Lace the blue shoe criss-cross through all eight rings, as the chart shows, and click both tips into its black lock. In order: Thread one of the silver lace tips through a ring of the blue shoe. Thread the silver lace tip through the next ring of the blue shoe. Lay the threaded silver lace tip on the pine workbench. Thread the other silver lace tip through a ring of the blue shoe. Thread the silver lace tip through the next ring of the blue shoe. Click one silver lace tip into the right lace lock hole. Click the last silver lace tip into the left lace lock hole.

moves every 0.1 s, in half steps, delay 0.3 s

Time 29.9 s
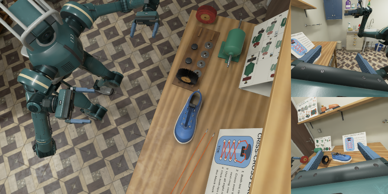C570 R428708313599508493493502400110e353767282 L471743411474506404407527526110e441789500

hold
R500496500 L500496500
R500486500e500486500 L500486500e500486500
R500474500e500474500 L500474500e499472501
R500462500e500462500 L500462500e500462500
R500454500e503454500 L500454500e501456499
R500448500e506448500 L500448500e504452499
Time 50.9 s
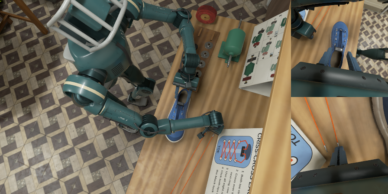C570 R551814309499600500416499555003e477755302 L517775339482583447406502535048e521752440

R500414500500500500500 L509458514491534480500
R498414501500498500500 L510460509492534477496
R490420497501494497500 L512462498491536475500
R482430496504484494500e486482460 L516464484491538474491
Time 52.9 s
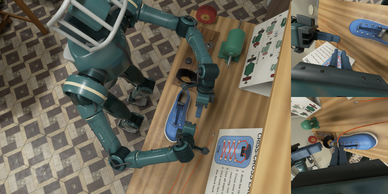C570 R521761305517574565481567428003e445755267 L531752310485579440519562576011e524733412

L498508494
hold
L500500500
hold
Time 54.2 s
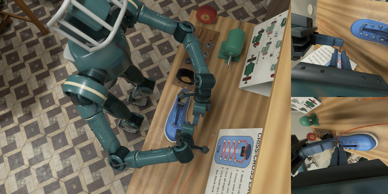C570 R521764306516574565481567428003e445756268 L528761304485579440519562576011e521736407

hold
L499500498
L499500498499500498489
L500500500e497508499
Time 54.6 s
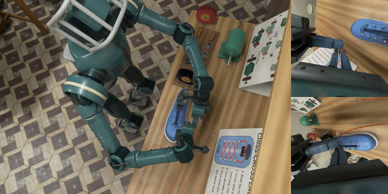C570 R521764306516574565481567428003e445756268 L528762303485579440519562576011e521737407

hold
hold
R500500500500500500510
R500500500500500500506
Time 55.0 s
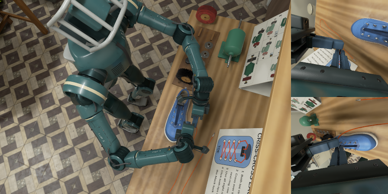C570 R521764306516574565482567428003e445756268 L528762303486579440519562576004e520738406

hold
hold
hold
R497492492
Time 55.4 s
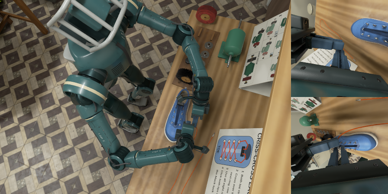C570 R521764306516574565482567428008e445756268 L528762303486579440519562576003e520738406

R495486485 L500504500501500502500
R485502488499500504500 L499526503506502504500
R473528497500500511500e477500489 L496552506510504509500
R464554506501502516500e466504487 L496574508513504512500
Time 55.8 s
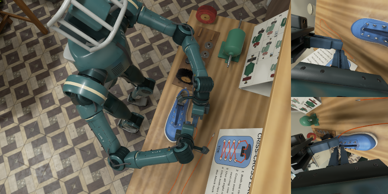C570 R521762304516574565482567428008e445756267 L528763303485579440519562576003e520738406

R460572514503502520500e463514492 L494584508513506514500
R464576517502502518500e471522502 L491582510513506512500
R474570516501502515500 L489570512509502507500
R486560513 L485556512503500503500
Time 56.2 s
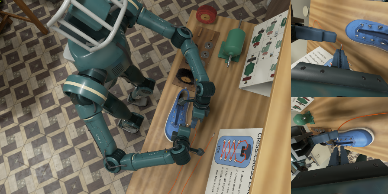C570 R513773305508575566473565429008e438757265 L527777304476582448517556581003e517743403

R496552512 L485548512501500502500
R500538511 L487534511
R500526506 L490522508
R501514502 L495512504
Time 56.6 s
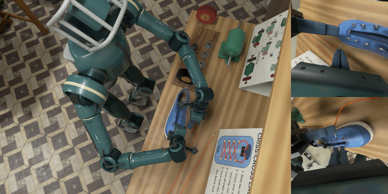C570 R510786308504575566469564430008e434762267 L524791306472583451516554583003e515749404

R500506500
hold
L500500500
hold
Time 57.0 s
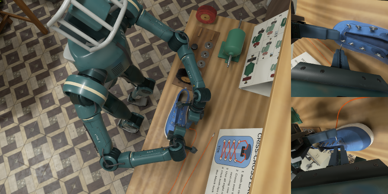C570 R510790309504575566469564430008e434763267 L523794307472583451515554583003e515750405

R501500502
R499504504 L498502501
R501508508 L494502500500502500500
R500512513501500502500 L488502502
R501514515 L484500503
R502512512 L485500505
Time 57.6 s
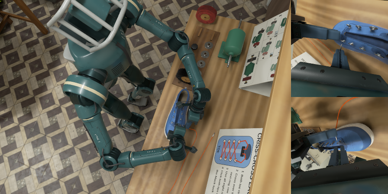C570 R509791310504575566469564429008e434763268 L522794307472583451516554583003e515751406

R501508508 L483498506
L487498505
L492498503
hold
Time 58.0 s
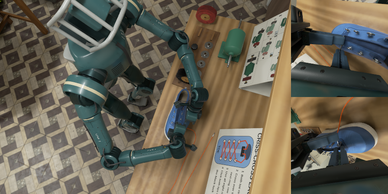C570 R510793313504575566468564430008e434765269 L519794308472583452516554583003e515752408

L498500501
R500500500500500500492
hold
hold
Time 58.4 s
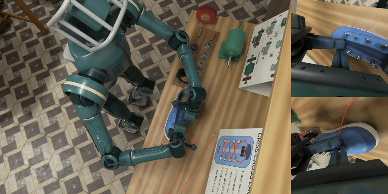C570 R510794313504575566468564430008e434765269 L518794309472583452516554583003e515752408

R500500500
L500500500499500498510
L500500500499500498506
hold
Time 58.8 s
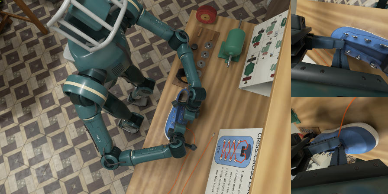C570 R510794313504575566468563430002e434765269 L518794309471583452516554583003e515752408

L504496505
L509484507
L515472514
L519468517
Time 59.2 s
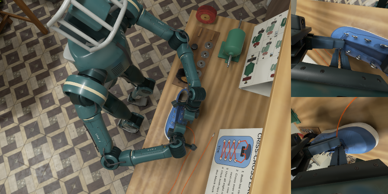C570 R510794313504575566468564430002e434765269 L518794309472583452517554583008e516752409

L515478512
hold
hold
hold
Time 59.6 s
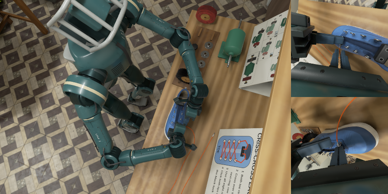C570 R510794313504575566468564430002e434765269 L521788312472583451517554582008e518749411

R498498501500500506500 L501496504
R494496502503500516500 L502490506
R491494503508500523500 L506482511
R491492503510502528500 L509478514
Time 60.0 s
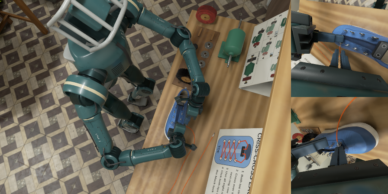C570 R510794313502575566467563430002e435764269 L521787312472583452517554583008e518749411

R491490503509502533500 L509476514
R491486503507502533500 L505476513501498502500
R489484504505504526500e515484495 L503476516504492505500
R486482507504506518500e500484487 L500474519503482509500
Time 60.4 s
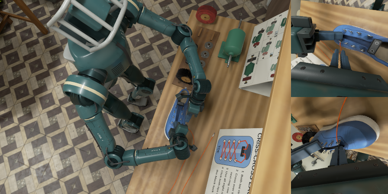C570 R508792313488569571454559434002e440764270 L523783315472583451517554582008e520748414

R480480509501506510500 L493472522506464517500
R474476511498502501500 L490472525509450525500
R470462506495484472500 L486470528509444526500
R468450499489464444500 L485470529510442528500
